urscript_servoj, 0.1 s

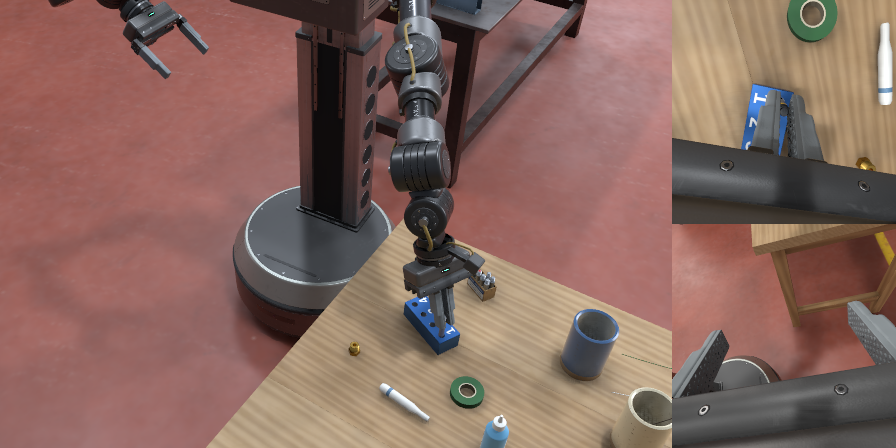R joints 65 40 -47 126 -67 6 -96, 450 -66 286, 5 82 -56, 100 -6 1, 110. L joints 82 32 -108 14 -62 3 -43, 667 632 82, 20 32 -92, 85 -52 0, 9. Torso joints 752. Camera 1478 837 1057, -65 -34 -68, -48 88 1
servoj([1.1299, 0.6987, -0.8178, 2.1906, -1.1653, 0.0984, -1.6764]) # right
rq_move(0) # right
servoj([1.4353, 0.5569, -1.8807, 0.2523, -1.0757, 0.0557, -0.7460]) # left
rq_move(235) # left
set_torso([0.752])

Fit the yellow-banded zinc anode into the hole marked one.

servoj([1.1290, 0.6999, -0.8175, 2.1889, -1.1647, 0.0999, -1.6788]) # right
servoj([1.4275, 0.5533, -1.8825, 0.2459, -1.0671, 0.0590, -0.7446]) # left
rq_move(240) # left
